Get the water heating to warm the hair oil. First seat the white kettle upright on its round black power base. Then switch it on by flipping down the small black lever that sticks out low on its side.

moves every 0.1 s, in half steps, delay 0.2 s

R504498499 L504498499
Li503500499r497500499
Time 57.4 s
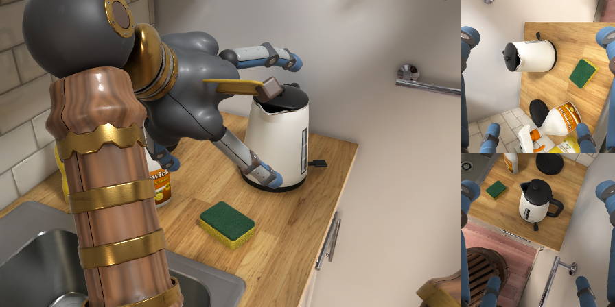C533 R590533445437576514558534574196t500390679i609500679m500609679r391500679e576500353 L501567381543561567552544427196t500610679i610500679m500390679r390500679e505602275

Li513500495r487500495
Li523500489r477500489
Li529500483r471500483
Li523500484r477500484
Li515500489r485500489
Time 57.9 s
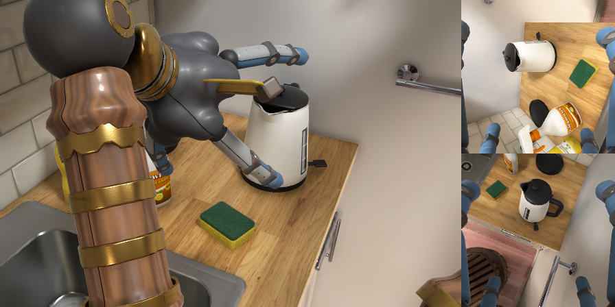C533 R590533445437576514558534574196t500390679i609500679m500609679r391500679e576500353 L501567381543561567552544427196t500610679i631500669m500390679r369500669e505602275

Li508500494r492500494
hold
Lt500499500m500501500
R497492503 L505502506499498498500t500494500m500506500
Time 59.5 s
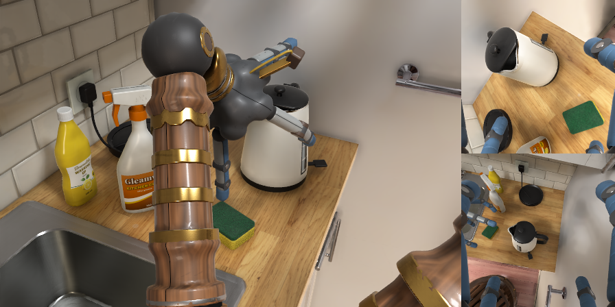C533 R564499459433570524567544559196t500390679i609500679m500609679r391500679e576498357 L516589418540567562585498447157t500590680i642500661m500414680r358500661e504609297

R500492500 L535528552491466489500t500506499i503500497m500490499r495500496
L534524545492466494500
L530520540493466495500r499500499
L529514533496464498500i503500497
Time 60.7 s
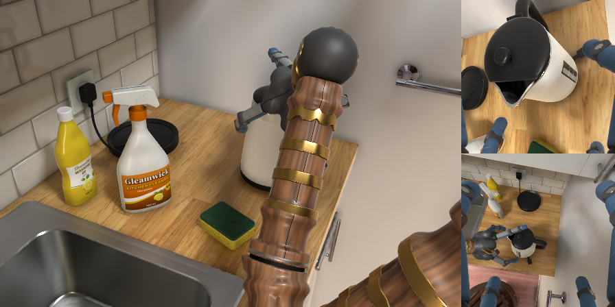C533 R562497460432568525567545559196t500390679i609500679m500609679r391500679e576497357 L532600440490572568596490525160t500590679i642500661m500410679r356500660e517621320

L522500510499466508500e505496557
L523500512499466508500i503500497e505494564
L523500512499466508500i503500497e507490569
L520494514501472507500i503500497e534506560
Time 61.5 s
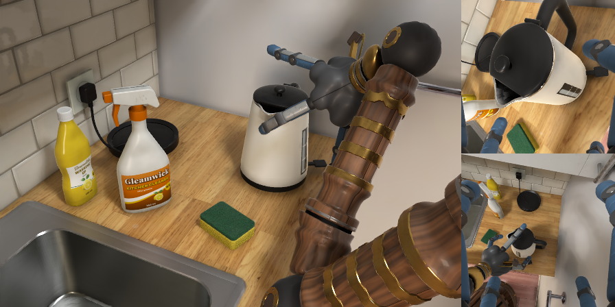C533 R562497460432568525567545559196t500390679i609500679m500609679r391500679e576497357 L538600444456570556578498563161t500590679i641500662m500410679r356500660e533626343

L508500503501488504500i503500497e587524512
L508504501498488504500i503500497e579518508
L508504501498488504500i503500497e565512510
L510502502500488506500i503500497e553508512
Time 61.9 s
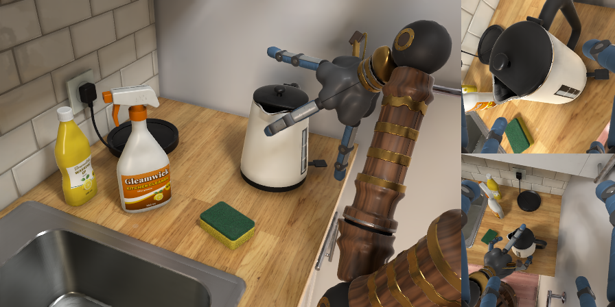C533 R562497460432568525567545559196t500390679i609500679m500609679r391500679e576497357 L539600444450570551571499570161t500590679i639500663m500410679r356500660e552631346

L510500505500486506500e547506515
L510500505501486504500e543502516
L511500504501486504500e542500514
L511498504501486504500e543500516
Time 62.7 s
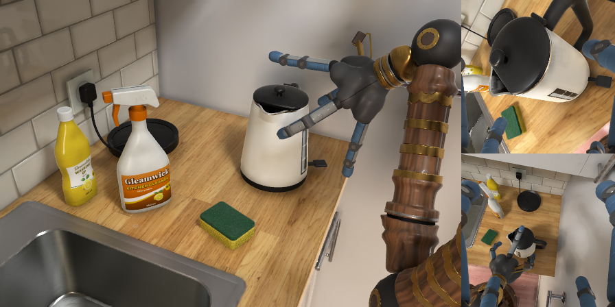C533 R562496460432568525567545559196t500390679i609500679m500609679r391500679e576497357 L542601446437568538554503584161t500590679i637500665m500410679r356500660e572632353

L514500507500482506500i506500495e541492520
L512498505500484503500e534492518
L508498503500488503500e525494513
L506500500i505500496
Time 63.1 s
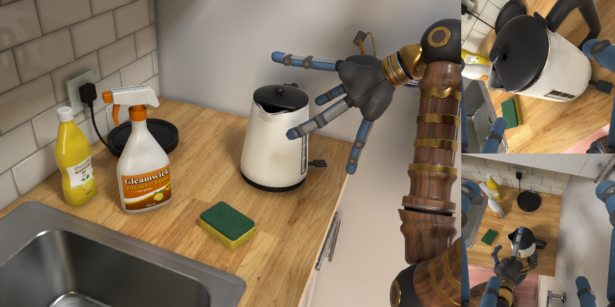C533 R562497460432568525567545559196t500390679i609500679m500609679r391500679e576497357 L544601447431566529543505590161t500590679i638500664m500410679r356500660e581631357

Li505500496
L502498499i505500496
Li504500496
Li503500497
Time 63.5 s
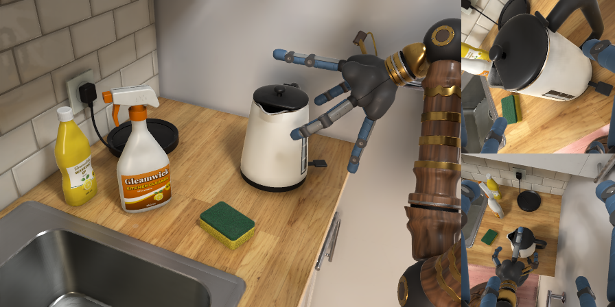C533 R562497460432568525567545559196t500390679i609500679m500609679r391500679e576497357 L544602447430566527541505591161t500590679i643500660m500410679r356500660e582630357

hold
R506498498 L504498499
R507496496 L506496498
hold
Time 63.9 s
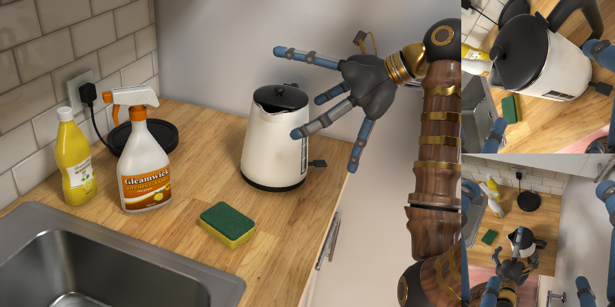C533 R563496460432568525567545559196t500390679i609500679m500609679r391500679e576497357 L544602447430566528541505591161t500590679i646500658m500410679r356500660e582630357

R504498499
hold
hold
L489506509499500496500
L476514518496500493500
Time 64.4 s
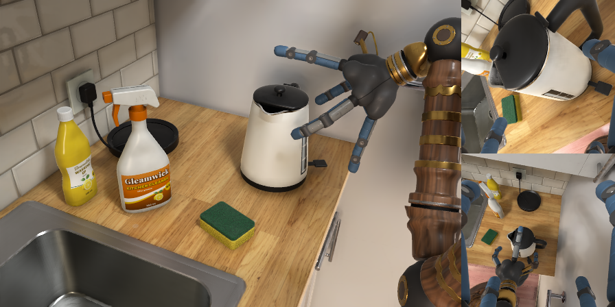C533 R563496460432568525567545559196t500390679i609500679m500609679r391500679e576497357 L545601447430566528541505591161t500590679i646500658m500410679r356500660e583630357

L460520527495500488500
L451526532495500486500
L453524531495500488500
L461520526496500493500
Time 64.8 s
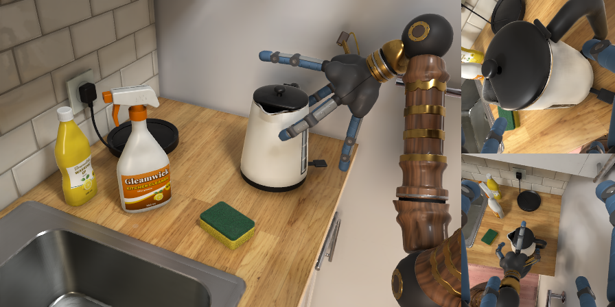C533 R563496460432568525567545559196t500390679i609500679m500609679r391500679e576497357 L536606453435572525541505591161t500590679i646500658m500410679r356500660e580628362

L473514518499500496500
L482508513
L491504505
hold
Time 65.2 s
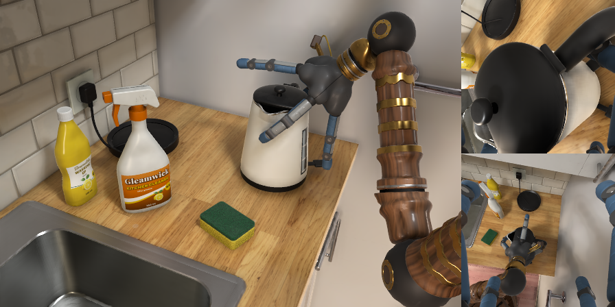C533 R563496460432568525567545559196t500390679i609500679m500609679r391500679e576497357 L529610458438575523541505591161t500590679i646500658m500410679r356500660e578627365

hold
hold
Lt500494500m500506500r498500498
Lt500488500m500512500
Lt500488500m500512500
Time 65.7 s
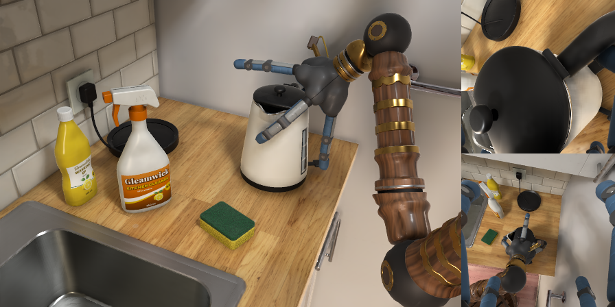C533 R563496460432568525567545559196t500390679i609500679m500609679r391500679e576497357 L529611458438575523541505591160t500590679i646500658m500411679r356500660e577627365

Lt500492500m500512500r497500497
Lt500496500m500512500
Lt500497500m500512500
Lt500495500m500500501
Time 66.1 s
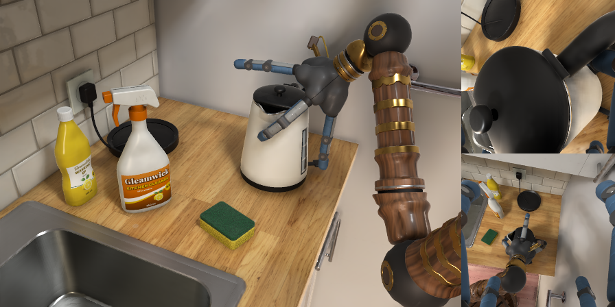C533 R563496460432568525567545559196t500390679i609500679m500609679r391500679e576497357 L529611458438575523541505591134t500578679i646500658m500424679r358500661e577627365

L503498500t500492500m500499500
Lt500489500
Lt500488500
Lt500500501m500502500
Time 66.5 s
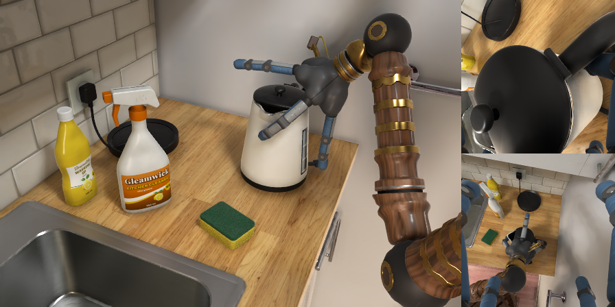C533 R563496460432568525567545559196t500390679i609500679m500609679r391500679e576497357 L529611458438575523541505591126t500571679i646500658m500426679r358500661e577627365

Lt500491498i497500503m500520498r498500498
Lt500480496i492500506m500537494r502500501
Lt500470492m500547488r506500504
Li492500506m500545489r507500505
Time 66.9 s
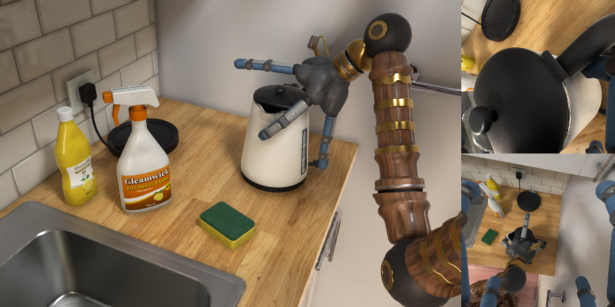C533 R563496460432568525567545559196t500390679i609500679m500609679r391500679e576497357 L529611458438575523541505591122t500568679i645500658m500427679r359500662e577627365

Lt500468492i492500506m500546488r505500504
Li492500505r502500501
Li492500505
Li492500505r500500499
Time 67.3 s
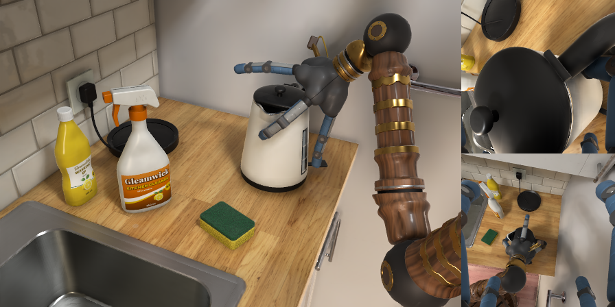C533 R563496460432568525567545559196t500390679i609500679m500609679r391500679e576497357 L529611458438575523541505591119t500567679i634500666m500428679r371500671e577627365

Li488500506
Li487500507
Li485500507
Li487500505
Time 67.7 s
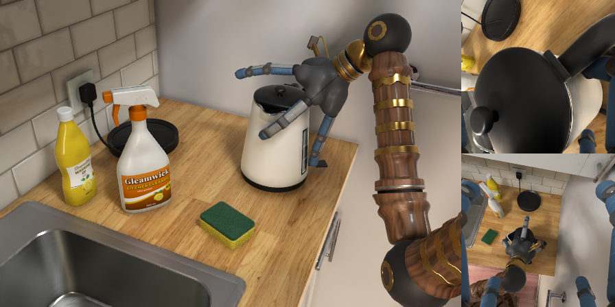C533 R563496460432568525567545559196t500390679i609500679m500609679r391500679e576497357 L529611458438575523541505591119t500567679i623500673m500428679r376500674e577627365

Li490500504
Li492500502
Li493500501
hold
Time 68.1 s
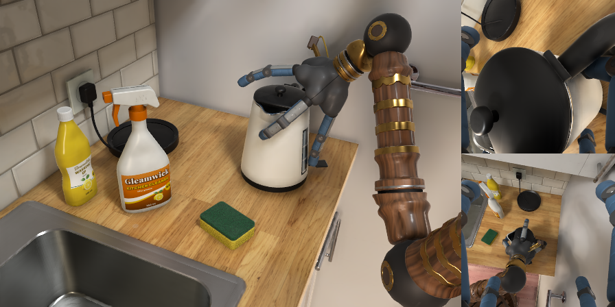C533 R563496460432568525567545559196t500390679i609500679m500609679r391500679e576497357 L529611458438575523541505591119t500567679i608500679m500428679r377500674e577627365

hold
hold
hold
hold
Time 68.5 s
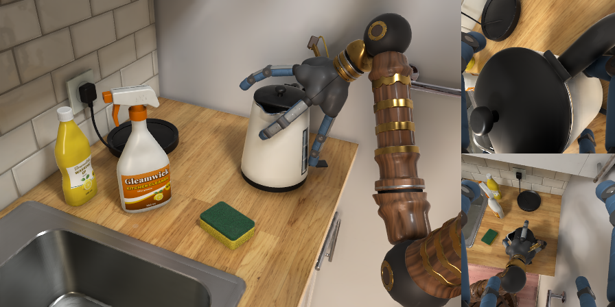C533 R563496460432568525567545559196t500390679i609500679m500609679r391500679e576497357 L529611458438575523541505591119t500567679i602500680m500428679r377500674e577627365

L502484499
L502468499
L501446502503500500500
L498430501
L483424504504504499500
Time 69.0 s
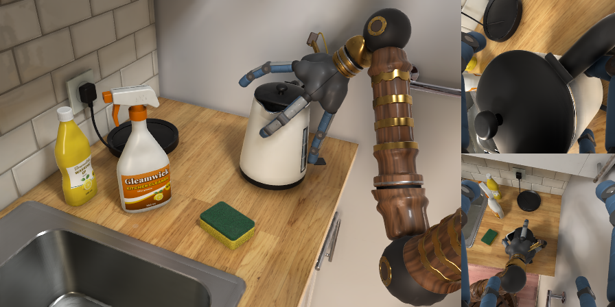C533 R562496460432568525567545559196t500390679i609500679m500609679r391500679e576497357 L528606458438575523541506591119t500568679i602500680m496429679r377500674e577626368

L459438514503506500500
L433464524503508500500
L416484531503508500500
L408492532503510500500
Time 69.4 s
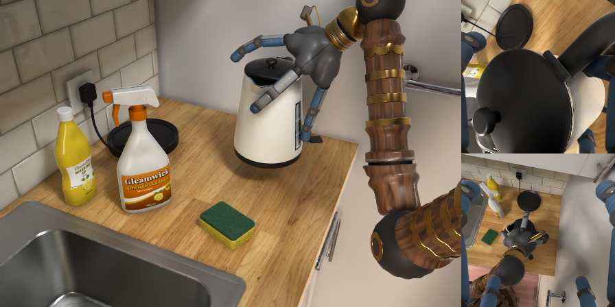C533 R563496460431568525567545559196t500390679i609500679m500609679r391500679e576497356 L519595462440575527545504589119t500568679i602500680m495429679r377500674e573620376

L413490531503512500500
L411488529503512500500
L413488531503512500500
L413490531503510500500
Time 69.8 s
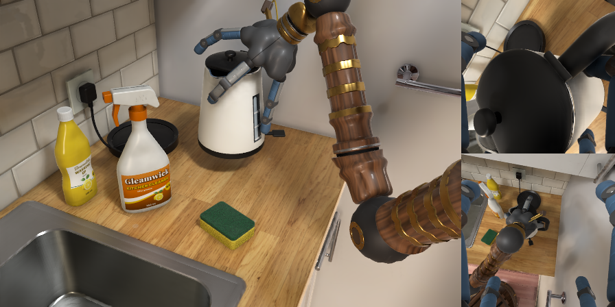C533 R563496460432568525567545559196t500390679i609500679m500609679r391500679e576497356 L497595470442575531552505585119t500568679i602500680m496429679r377500675e565616381

L413490531503510500500
L411488532504512502500
L413488531504512502500
L417488530503512500500
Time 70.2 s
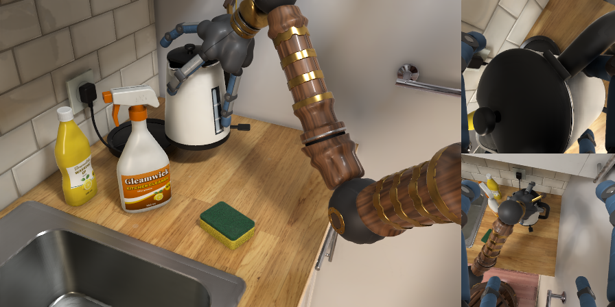C533 R563496460432568525567545559196t500390679i609500679m500609679r391500679e576497356 L476595478445575535558505581119t500568679i602500680m496429679r377500675e556611386

L421488529503510500500
L432490525503508500500
L443496520503508500500
L458504516
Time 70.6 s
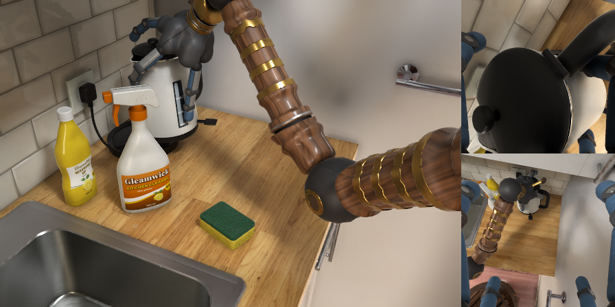C533 R563496460432568525567545559196t500390679i609500679m500609679r391500679e576497356 L458595485447576539564505577119t500568679i602500680m495429679r377500675e546603390

L469510511
L481508509
L490506504
L498498501
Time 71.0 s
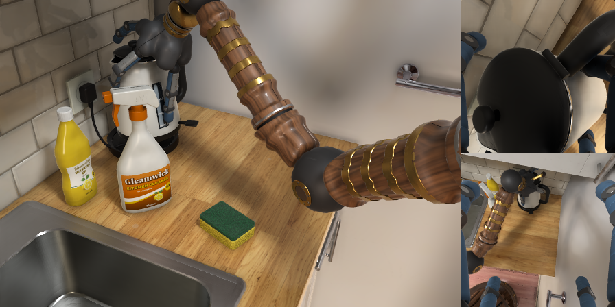C533 R563496460432568525567545559196t500390679i609500679m500609679r391500679e576497356 L449599488448576540565505576119t500568679i602500680m495429679r377500675e542601391

L506494498503502500500
hold
L506488498502500499500
hold
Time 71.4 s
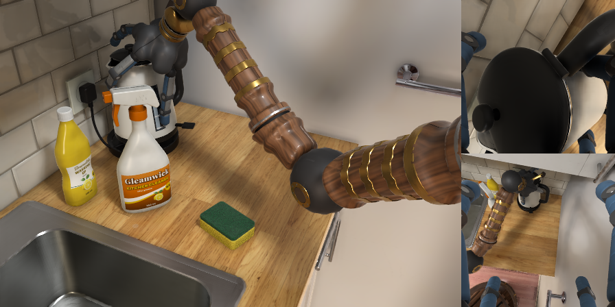C533 R563496460432568525567545559196t500390679i609500679m500609679r391500679e577497356 L448601488448575541566504575119t500568679i602500680m495429679r377500674e542601390

L507492496
L506498498498500501500
L504504499495500504500
L504510499495500504500
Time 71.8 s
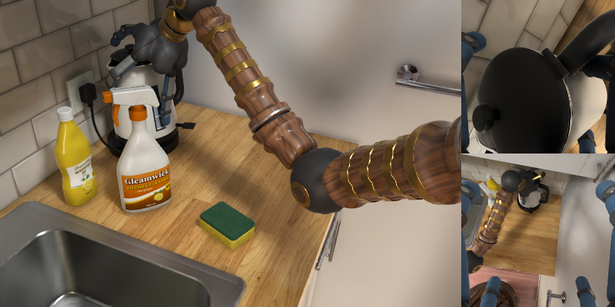C533 R563496460432568525567545559196t500390679i609500679m500609679r391500679e576497357 L448601488448575541566505575119t500568679i602500680m495429679r377500674e542601390

L507510496
L507508496
L506510498
hold
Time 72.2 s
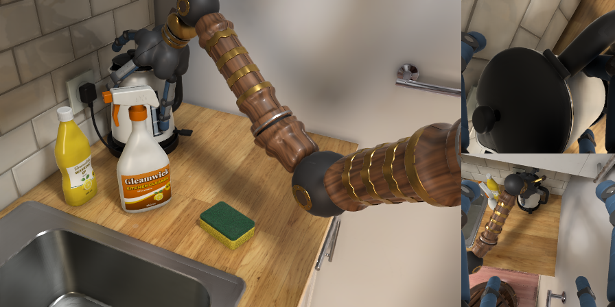C533 R563496460432568525567545559196t500390679i609500679m500609679r391500679e576497356 L448605489446575539566508575119t500568679i602500680m498429679r377500674e543602390

L502506496499500498500
hold
L503504495
Lt500498499i499500499m500513499r499500500
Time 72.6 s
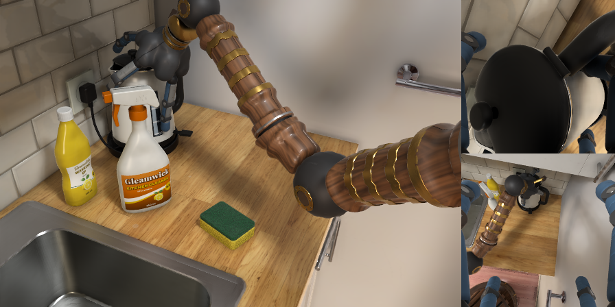C533 R563496460432568525567545559196t500390679i609500679m500609679r391500679e576497357 L448605489446575539566508575119t500568679i602500680m500429679r377500674e543602390

Lt500525498m500484500
Lt500525497i498500499
Lt500525496i497500499m499484499
L503506500t500513499i497500500m499485499
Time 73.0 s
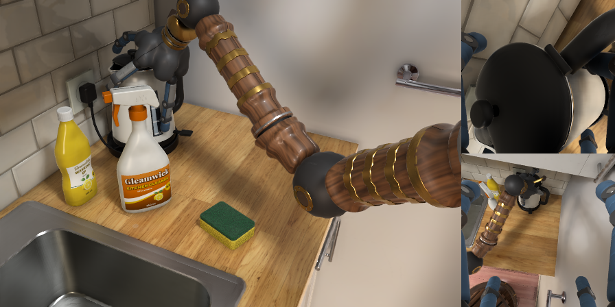C533 R563496459432568525567545559196t500390679i609500679m500609679r391500679e576497356 L448606488447575539566508575146t500586678i601500679m500421679r376500674e543603389

Lt500503502i498500500m500491500
L502502499t500497503
Lt500495502m500499500
Lt500496501
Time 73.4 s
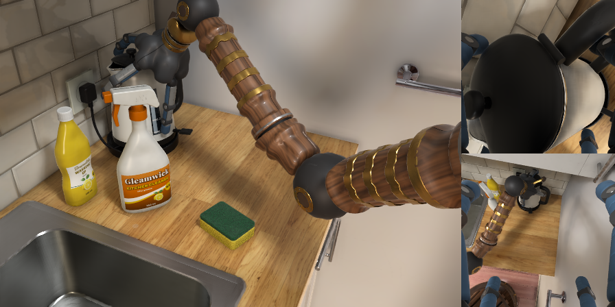C533 R563496460432568525567545559196t500390679i609500679m500609679r391500679e576497357 L448607489447575539566508575170t500596678i598500679m500407679r376500674e543603389

hold
Lt500498500
Lt500498500
hold
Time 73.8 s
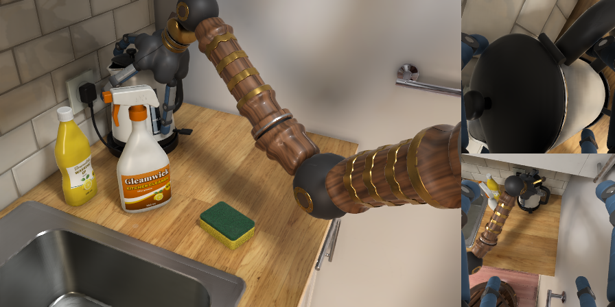C533 R563496460432568525567545559196t500390679i609500679m500609679r391500679e576497357 L448607489447575539566508575165t500592679i598500679m500408679r376500674e543603389

L506496498t500505500i529500491m500502500r484500489
L518492490t500503500i548500478r478500483
L532488482
L552484471
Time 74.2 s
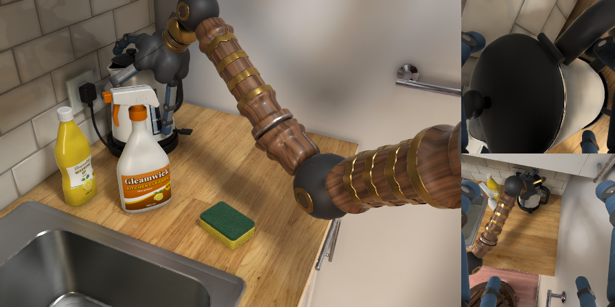C533 R563496460432568525567545559196t500390679i609500679m500609679r391500679e576497357 L449606488447575539566508575166t500594679i621500673m500409679r365500667e543604389

L568482462498500501500t500501500i508500494
L580494464497506503500t500501500
L586508470493512504500t500497500
L585524482490518506500t500497500m500504500
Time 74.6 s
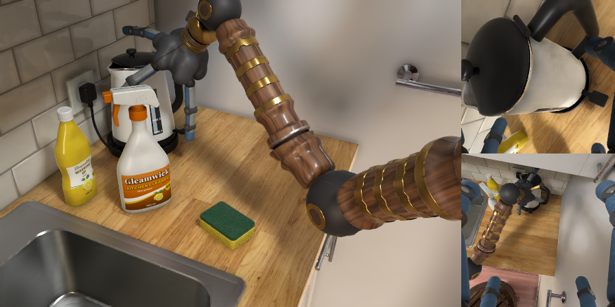C533 R563496460432568525567545559196t500390679i609500679m500609679r391500679e576497357 L463604481447575540567509573166t500595679i646500657m500410679r354500657e550611383

L579534490488524508500t500493501i496500504m500510501r504500504
L564530495488524508500t500499500i500500501m500502500r500500501
L548520498491520508500t500499500m500497500
L531512499495514507500r499500499
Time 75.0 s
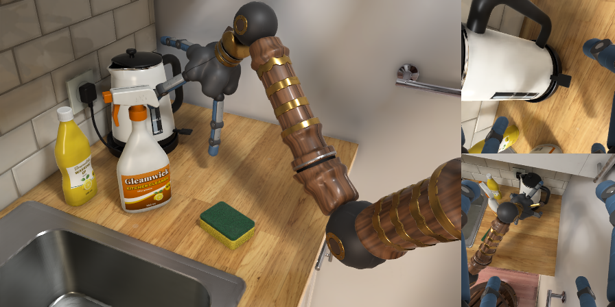C533 R563496460432568525567545559196t500390679i609500679m500609679r391500679e576497357 L479610478449575542577519560154t500589680i645500659m500416679r355500659e557619375

L521508500497508503500r499500499
L513500499498504501500
Li502500498
hold
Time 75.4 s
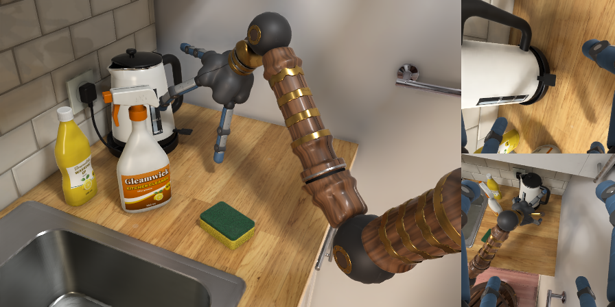C533 R563496460432568525567545559196t500390679i609500679m500609679r391500679e576497357 L484612478450574544581523554160t500590679i644500659m500411679r356500659e559621372

hold
Lt500494502i498500502m500502501r502500502
Lt500466508i479499515m500520506r521499515
Lt500435506i431497532m500537511r569498532
Lt500411492i404495528m499547510r596497528
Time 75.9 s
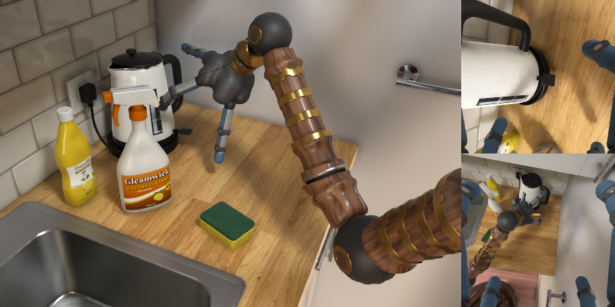C533 R563496460432568525567545559196t500390679i609500679m500609679r391500679e576497357 L484612478450574544581523554156t500587680i643500660m500411679r357500660e559621372

Lt500413474i422496516m499544505r577497516
Li451497502m499528500r546498502
Lt500471481i479499498r519499498
Lt500492493i490500498m500506498r502500500
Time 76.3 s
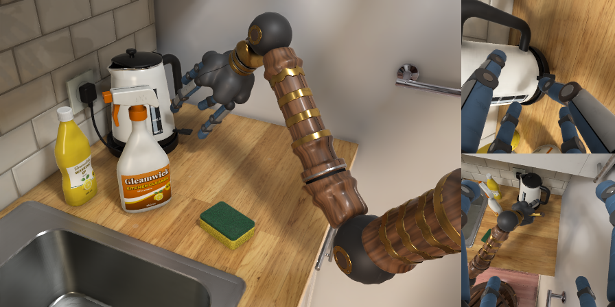C533 R563496460432568525567545559196t500390679i609500679m500609679r391500679e576497357 L484612478450574544581523554012t500488672i553495692m499458691r452497692e559621372

Lt500501501i482502489m501508491r509501492
Lt500515511i484504470m501507470r506502473
Lt500520513i493505450m501504451r506503449
Lt500520514i508503452m501496451r491503449
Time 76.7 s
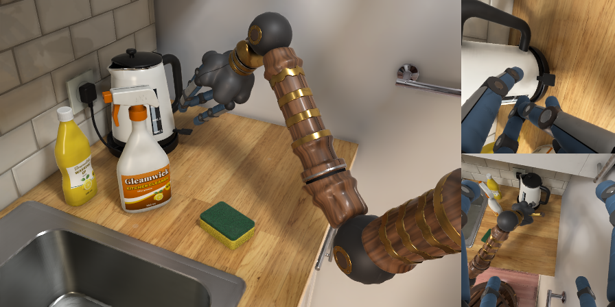C533 R563496460432568525567545559196t500390679i609500679m500609679r391500679e576497357 L484612478450574544581523554000t500474662i530496686m499470685r471497688e559621372

Lt500518512i513502474m501504461r488502471
Lt500513507i509500492m500496483r491501491
Li505500496r495500496
Lt500506503m500497499
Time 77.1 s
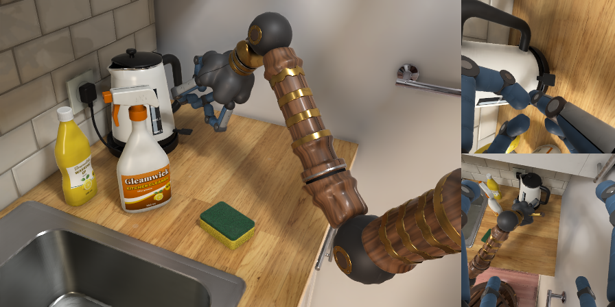C533 R563496460432568525567545559196t500390679i609500679m500609679r391500679e576497357 L484612478450574544581523554004t500493675i531500635m500469634r469500635e559621372

L498504501i502500497
L492518507
L484532512
L478544514
